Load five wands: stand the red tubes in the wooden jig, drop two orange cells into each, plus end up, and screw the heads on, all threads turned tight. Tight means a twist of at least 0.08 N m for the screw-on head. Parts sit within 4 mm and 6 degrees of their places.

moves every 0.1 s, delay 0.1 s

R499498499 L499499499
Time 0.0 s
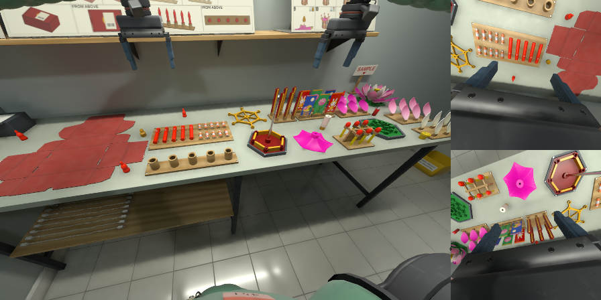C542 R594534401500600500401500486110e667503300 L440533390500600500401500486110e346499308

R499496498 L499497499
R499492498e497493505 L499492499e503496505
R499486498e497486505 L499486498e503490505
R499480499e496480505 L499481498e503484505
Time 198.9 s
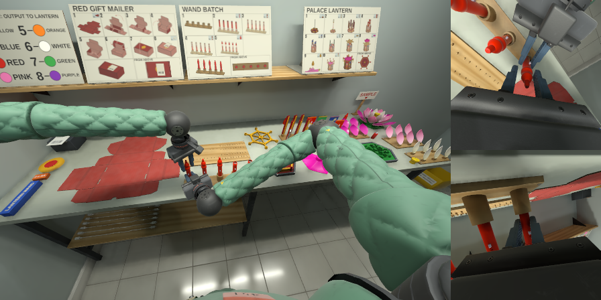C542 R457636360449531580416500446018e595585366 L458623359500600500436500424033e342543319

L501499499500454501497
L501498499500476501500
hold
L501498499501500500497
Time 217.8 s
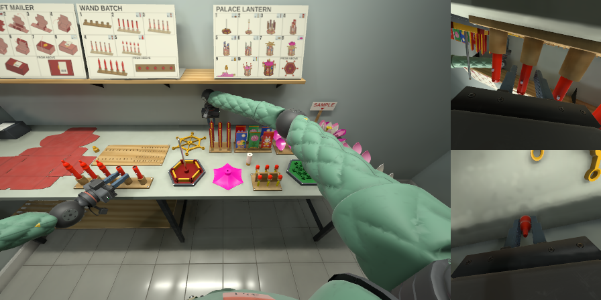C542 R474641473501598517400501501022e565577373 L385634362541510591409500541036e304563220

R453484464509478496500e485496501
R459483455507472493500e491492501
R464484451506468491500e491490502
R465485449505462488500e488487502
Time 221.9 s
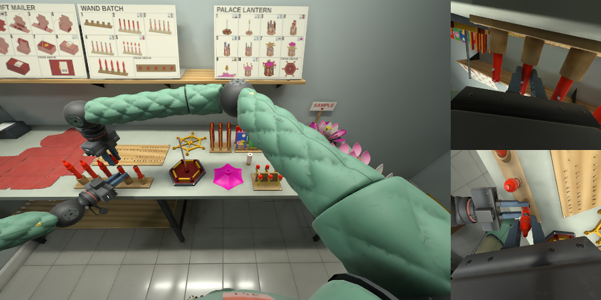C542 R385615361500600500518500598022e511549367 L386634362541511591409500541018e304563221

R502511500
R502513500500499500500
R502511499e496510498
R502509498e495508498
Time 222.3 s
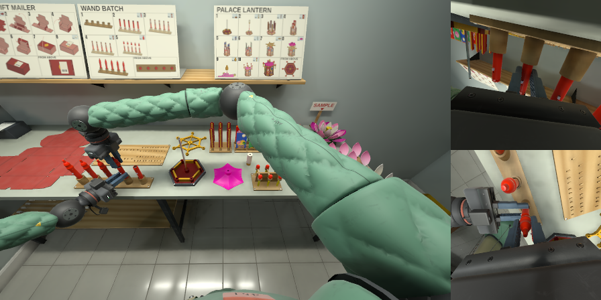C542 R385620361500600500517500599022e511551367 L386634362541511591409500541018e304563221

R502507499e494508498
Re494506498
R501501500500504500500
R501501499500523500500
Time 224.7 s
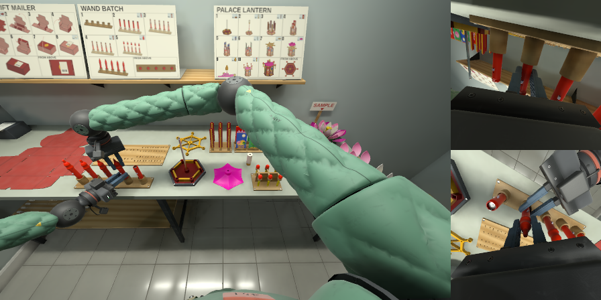C542 R385622361500600500418501443022e510546366 L386634362541510591409500541018e304563222

R502501499500557500500
R502501499500557500500e495503498
R502501499500557500500e493500497
R502501499500557500500
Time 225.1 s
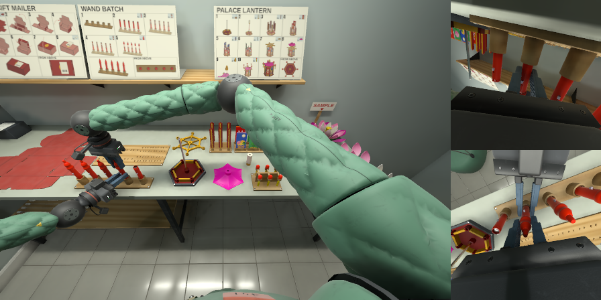C542 R385623361501600500403501523022e510545366 L386635362541510591409500541018e304564222

R502500499500556500500e493500497
R502500499500555500500
R502500499500540500500
R501500499500517500500
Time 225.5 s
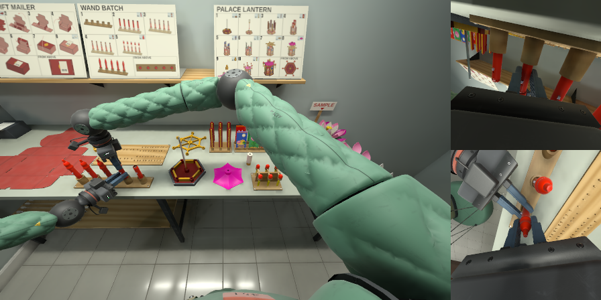C542 R385622361500600499448501586022e510541366 L386633362541511591409500541018e304563221

R501500499500504500500
hold
R501500499500500500511
hold
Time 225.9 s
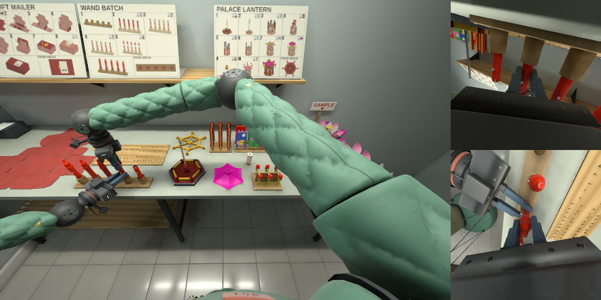C542 R385622361500600499455501589022e510541366 L385633362541510591409500541018e304563221

hold
hold
hold
R502498500500484501500e496504499
R501498500501461501500
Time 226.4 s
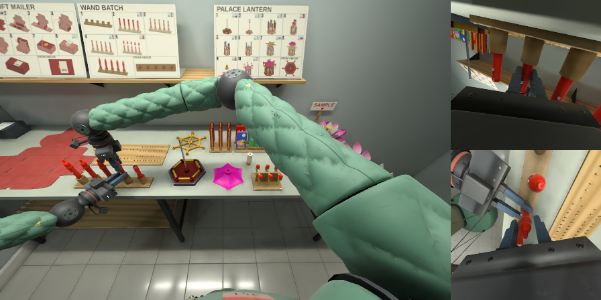C542 R385623361500600499455501589033e510541366 L386633362541511591409500541018e304563221

R501497499501448501500 L502499500
R501499498500444500500e493512498
R501498499500443500500
R500497499500443500500
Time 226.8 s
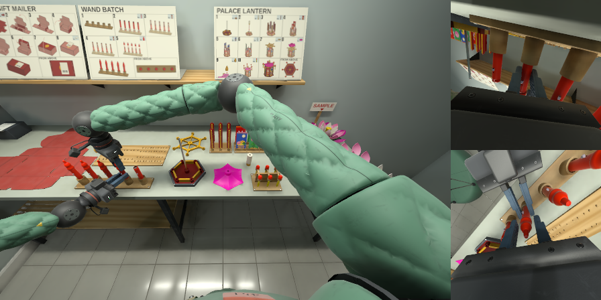C542 R385623361500600500409500542033e510544366 L386634363541510591409500541018e304563222

R501497499500443500500e493509498
R501498499500443500500
R501498498500444500500e495509498
R501499499500445500500
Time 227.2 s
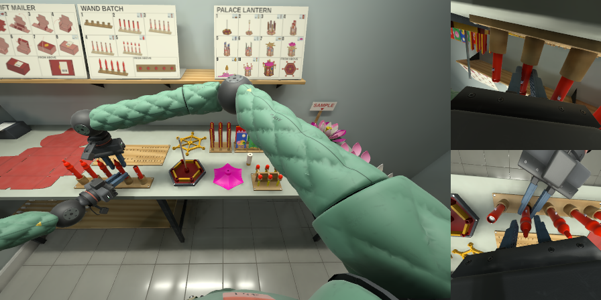C542 R385623361500600500408500460033e510546366 L386634363541510591409500541018e304563222

R501499499500444500500e495509498
R501499499500444500500
R501497499500444500500e493506497
R501498499500445500500 Le500504503
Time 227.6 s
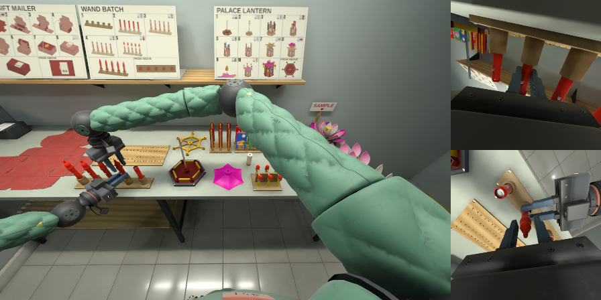C542 R385623361500600500467500406033e510549367 L386635363541510591409500541018e304564222

R501498499500445501500
R501497500500444501500
R502500499500443500500e495511498
R501499499501444500500
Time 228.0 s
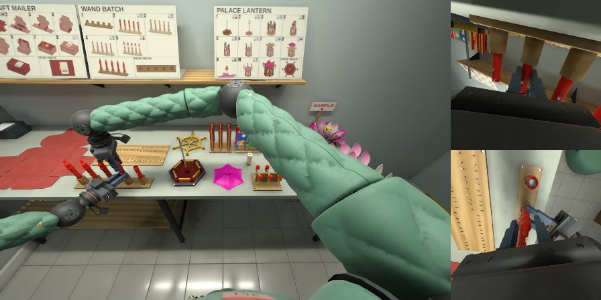C542 R385623361500600499547500412033e511550367 L386634363541510591409500541018e304563222

R501499499501443500500e495507498
R501499499500444500500e494504497
R501498499500444500500 Le500503504
R501499499500444500500
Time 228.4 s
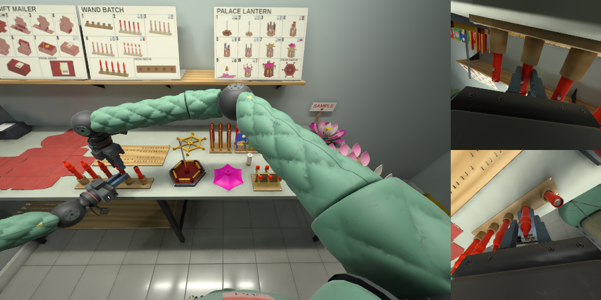C542 R385623361500600500597500475033e511551367 L386634363541510591409500541018e304564222

R501496500500445500500
R502500499500444500500e495509498
R501498499500443501500
R501498499500444500500e496506498
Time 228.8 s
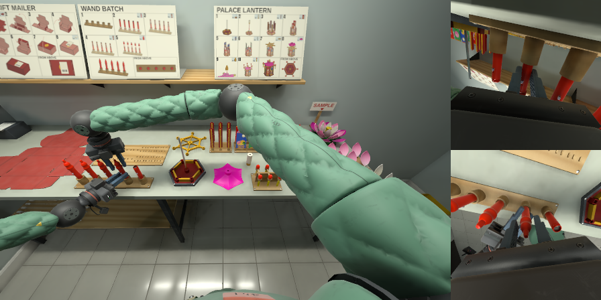C542 R385623361500600500584500554033e511552367 L386634363541510591409500541018e304563222

R501498499500444500500
R501498499500454500497e494505498
R501499499500477500500
R501498499500492500497
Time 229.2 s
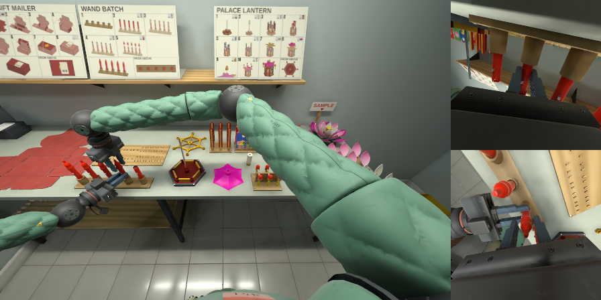C542 R385623361500600500523500597032e511553367 L386634363541510591409500541018e304563222

R501498499500499500497
R501498499500501500497
R501499499500501500497
R501499499500500501497
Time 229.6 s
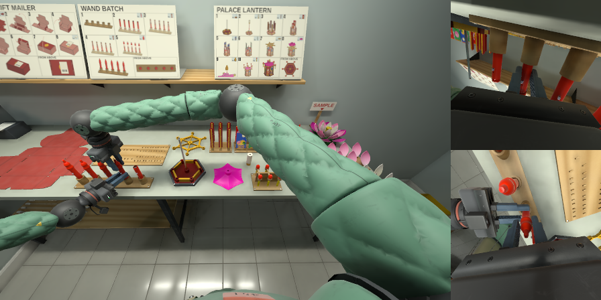C542 R385623361500600500517500599026e511553367 L386634363541510591409500541018e304563222

R501498499500500501497
R502498499500500500500
R501498499500500500497
hold
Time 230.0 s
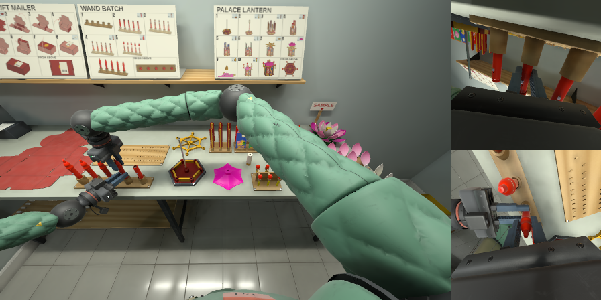C542 R385623361500600500517500599023e511553367 L386634363541510591409500541018e304563222

hold
R502499499500523500500e492501497
R501499499500546500500
R501499499500555500500
R501499499500556500500e492503497
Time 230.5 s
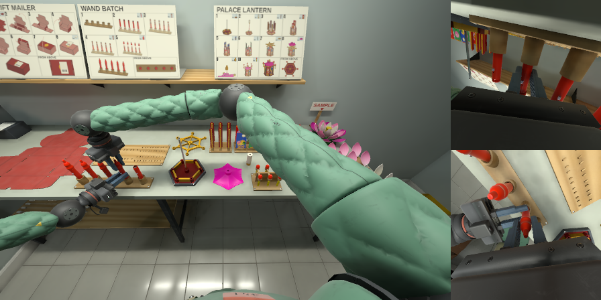C542 R385623361500600500547500588023e511552367 L386634363541510591409500541018e304563222

R501499499500556500497
R501499499500556500500e492502497
R501499499500556500500
R501499499500556500500e492500497
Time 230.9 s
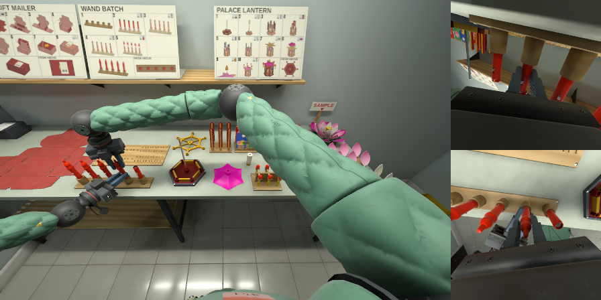C542 R385623361500600500597500525023e511552367 L386634363541510591409500541018e304563222

R501499499500557500500
R501499499500556500500e492500497
R501499499500556500500
R501499499500555500500
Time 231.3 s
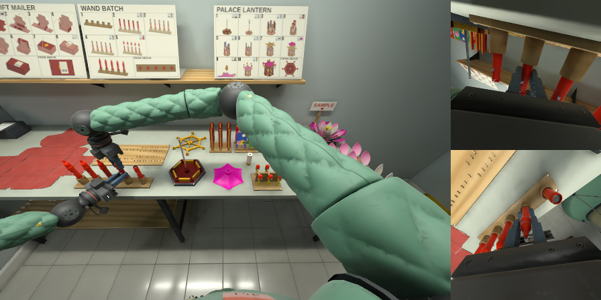C542 R385622361500600500583500445023e511550367 L386634363541510591409500541018e304563222

R501499499500556500500e492501497
R501499499500557500500 Le500500505
R501499499500556500500
R501499499500557500500
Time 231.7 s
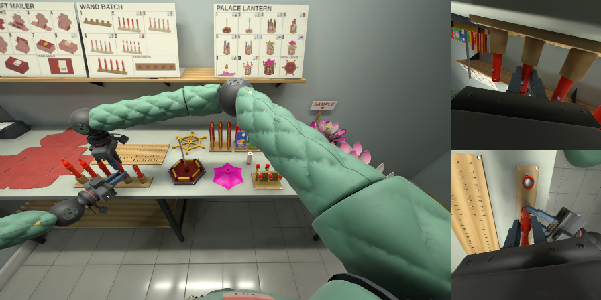C542 R385622361500600500517500401023e510547367 L386633363541510591409500541018e304563221

R502500499500557500500
R501499499500556500500e493503497
R501499499500555500500 Le500502504
R501499499500557500500
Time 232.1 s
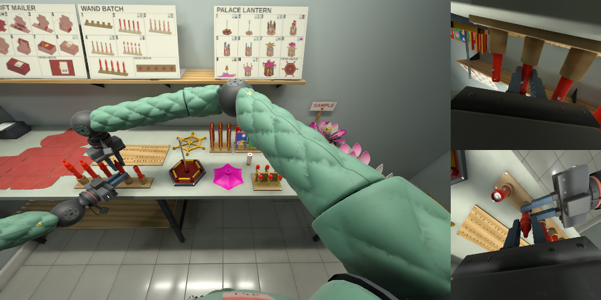C542 R385623361500600500439500421023e510547367 L386633363541510591409500541018e304563221

R501499499500556501500
R502499499500556501500e494503498
R501498499500557500500
R501498499500557500500e494499497
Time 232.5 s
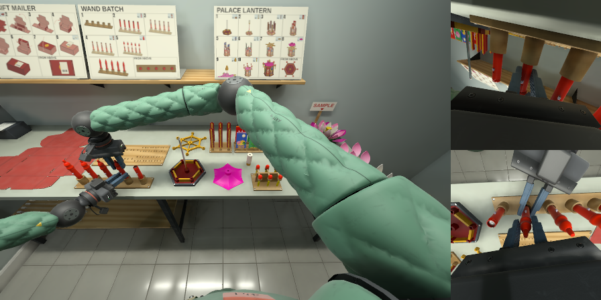C542 R385623361500600500400500491024e510546366 L386634363541510591409500541018e304564222

R501498499500557500500
R501498499500557501500e492497497
R501498499500556501500
R501498499500540500500
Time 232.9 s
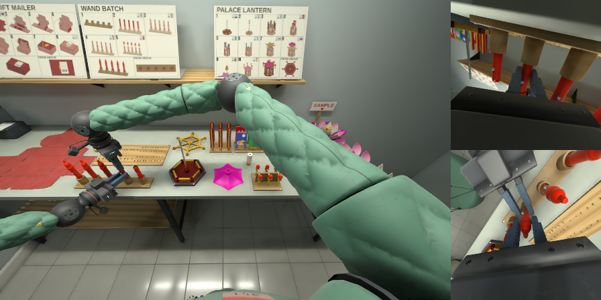C542 R385623361500600500426500568024e510543366 L386634363541510591409500541018e304564222

R501498499500518500500
hold
hold
R502498499500500500517 L501498499500499500518
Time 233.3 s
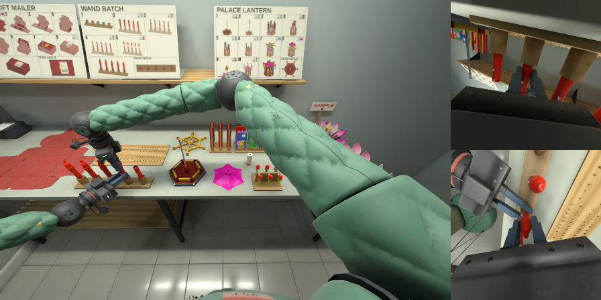C542 R385623361500600500455500589023e510543366 L386634363541510591409500541018e304564222

hold
hold
R501498499
hold
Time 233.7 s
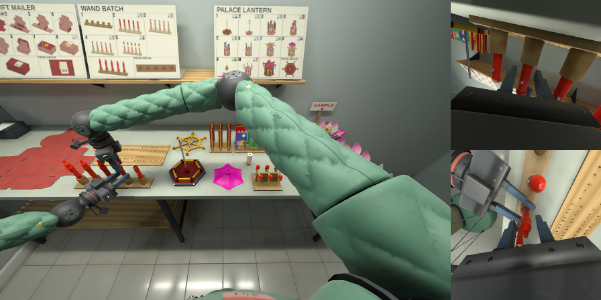C542 R385623361500600500455500589040e510542366 L386634362540510591409500541036e304564221

R501492499 L499498493
R501482499 L495497483
R505468501501499500500e499486498 L494495474
R510457503501497501500e506480500 L496494469
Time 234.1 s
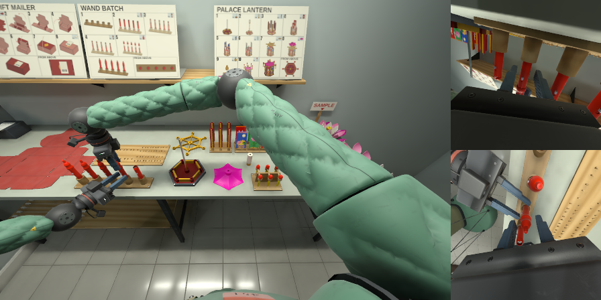C542 R385619360500600500455500589040e510541366 L384634358540510591409500540036e304562218

R523457510503492502500e521480505 L512495476
R539467519505486502500e537484510 L533497489
R552474527506481502500e549485512 L540498498
R556475529507479502500e555486511 L533499500
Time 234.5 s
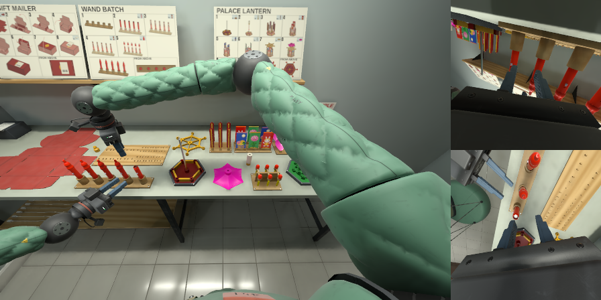C542 R397603367497600506442494581040e522531369 L391633351540510591409500540036e305560214

R558475527507479502500e557489509 L520498499
R558474526508479501500e559489506
R559476526509479500500e559490503 L502498498
R559478527509480500500e558492500
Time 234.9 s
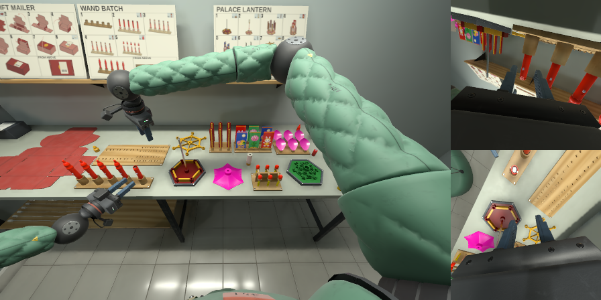C542 R421593378491598515420484558040e549523372 L397632350540510591409500540036e304563218

R562482529508483499500e560496498
R562488528507486499500e558498495
R562494527506489499500e556502493
R563498526506493499500e556505491
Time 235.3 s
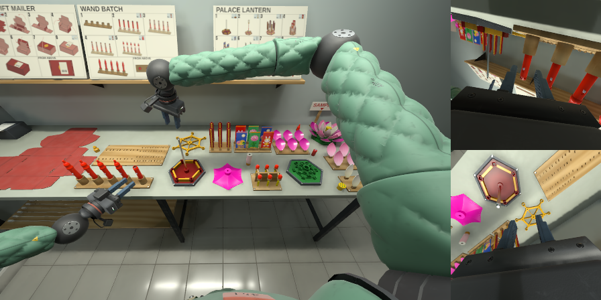C542 R446587390487596524409479535040e576519370 L397632350540510591409500541036e303563218

R565504526505496499500e554510490
R564508525504498499500e552512488
R563511524503499499500e548514487
R564511525503500499500e550514484
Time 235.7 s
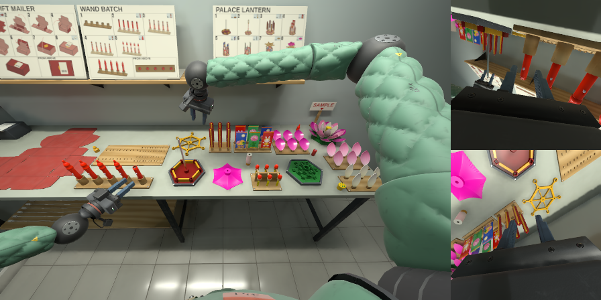C542 R473589401487594530406478528040e602522365 L397632350540510591409500540036e303563218

R564511525504500499500e547513482
R563511524504500499500e546513480
R564510525504499499500e546515478
R563510525504499499500e541515478
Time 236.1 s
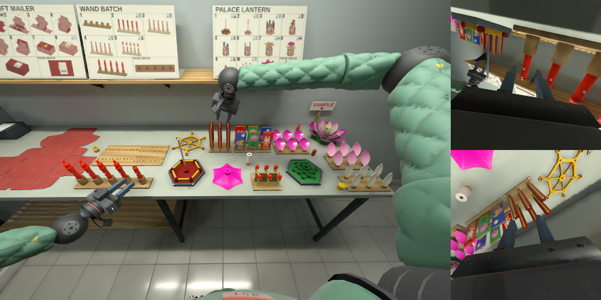C542 R500595412487593535406478526040e624527356 L397632350540510591409500540036e303563218

R565511525504500499500e540515476
R564511525504500500500e538515475
R564511524503500500500e535515475
R565511524503500499500e532513475
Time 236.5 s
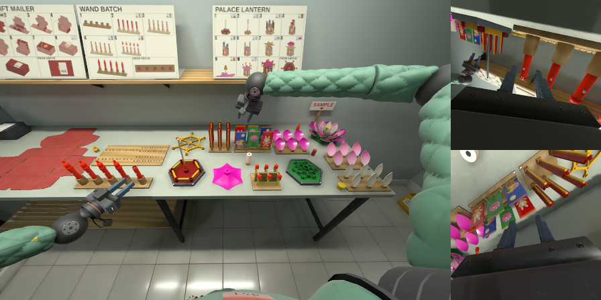C542 R526600423488591540406477524040e643532344 L396632350540510591409500540036e303563218

R565511523504499499500e531514474
R564511522504499499500e528515475
R566511521503500499500e526514475
R565511519503500500500e523513476
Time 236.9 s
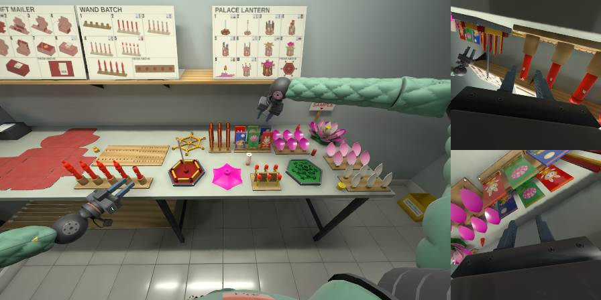C542 R554605433488589544405477522040e657538332 L396633350540510591409500540036e302563218

R565512518504500500500e521511476
R567512518504500499500e519511477
R565511518503500499500e515511481
R564511518503501500500e513511483
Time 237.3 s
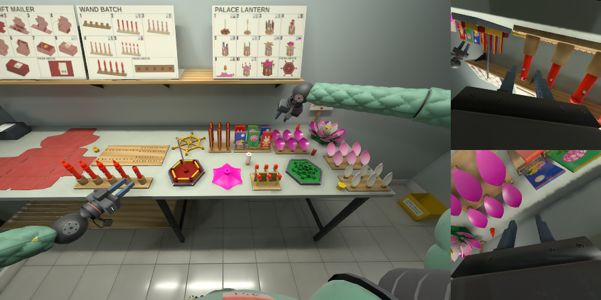C542 R581610441489587548405477520040e667543319 L396632350540510591409500540036e302563218

R562514520501501499500e507510491
R557517523498500498500e499506502
R547519525495500497500e491504514
R537519526493501496500e483502525
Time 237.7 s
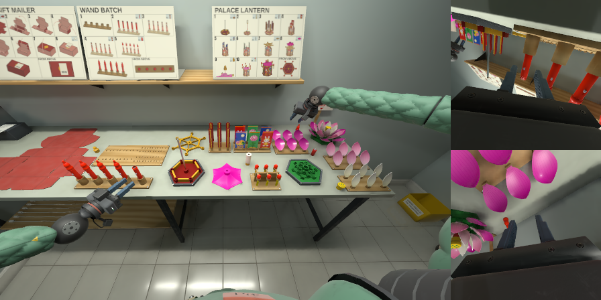C542 R607618450490588547405478521040e671546314 L396632350540510591409500540036e302563218

R528520528490501495500
R524522529488500494500
R520523530486500494500
R518523530486501494500
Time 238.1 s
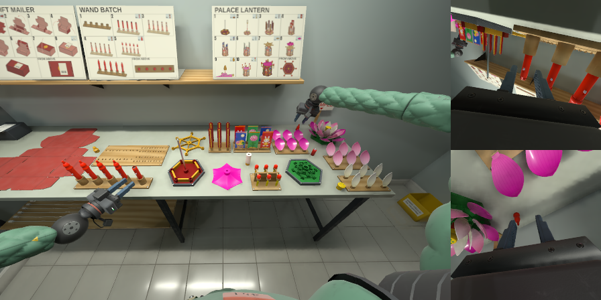C542 R620628462496595532404488524040e663548325 L396633350540511591409500540036e302563218

R514520526488501495500
R511514519491501496500
R507506511494500497500
R502501503
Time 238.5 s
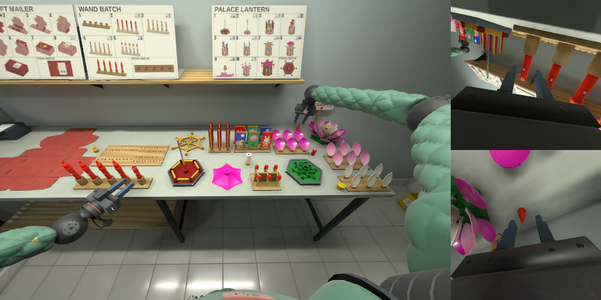C542 R626636472502599516403498526040e648551340 L396633350540511591409500540036e302563217

hold
hold
hold
hold
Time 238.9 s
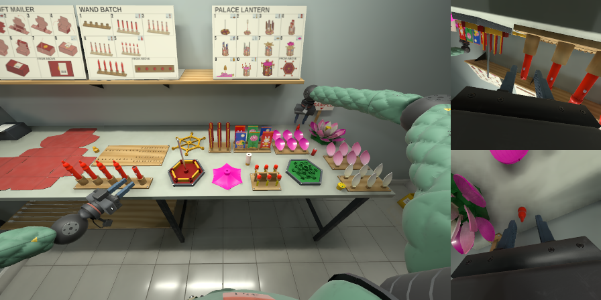C542 R626636473503599515403499525040e646552343 L396632350540510591409500540036e302563218

hold
R499499499 L499499500
hold
hold
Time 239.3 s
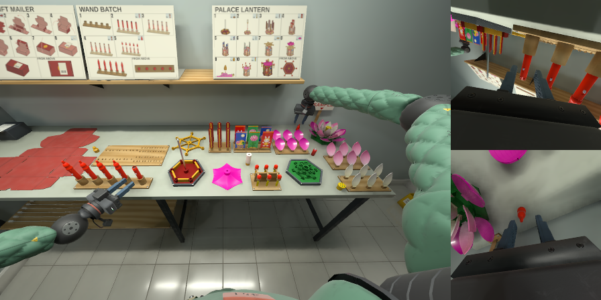C542 R626637473503599515403499525040e646552343 L396633350540510591409500540036e302563217

R503507500496498501500 L500499499
R506516501492496501500e474515521
R506524502490495502500e467519524
R506525501491495502500e467523524
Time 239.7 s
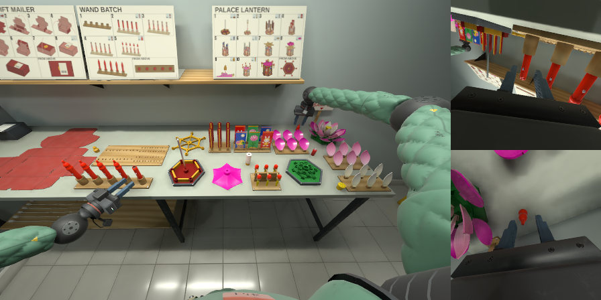C542 R627641474502600507402500522040e642554346 L396633350540510591409500540036e302563218

R505522499494497501500e473521519
R502518498
R501508498
hold
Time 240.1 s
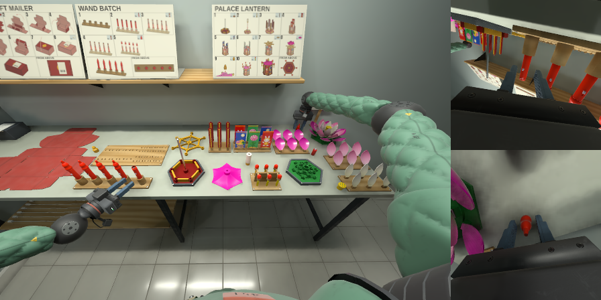C542 R629651474500600500402500518040e635560351 L396632350540510591409500540036e302563217

hold
R500498499500500500460
hold
hold
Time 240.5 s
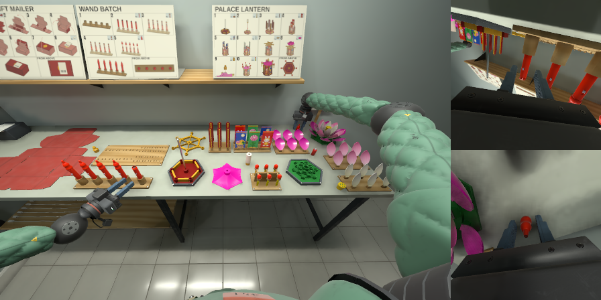C542 R629651474500600500402500518029e635561351 L396632350540510591409500540036e302563217

R500498499
hold
L500499499
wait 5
L500498498
R501498498
hold
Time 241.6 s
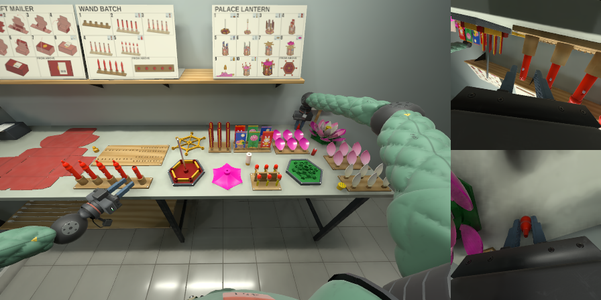C542 R629651474500600500402500518022e635561351 L396632350540510591409500540036e302563217

hold
hold
R499489499 L503500506
R499478497501499500500 L506500513
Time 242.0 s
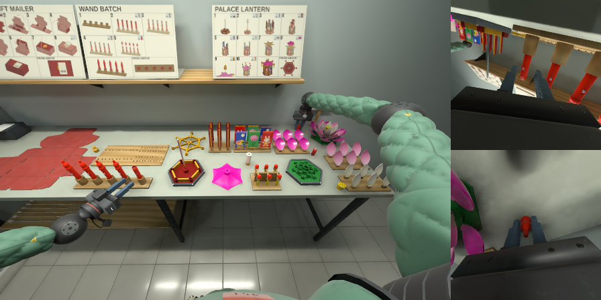C542 R629651474500600500402500518022e635561351 L396632350540510591409500540036e302562217

R495470490505495500500 L509501519
R490467481509491501500e533480476 L510501522
R485464473514486501500e543477464 L509500519
R480463467517483501500 L507500515e501506525
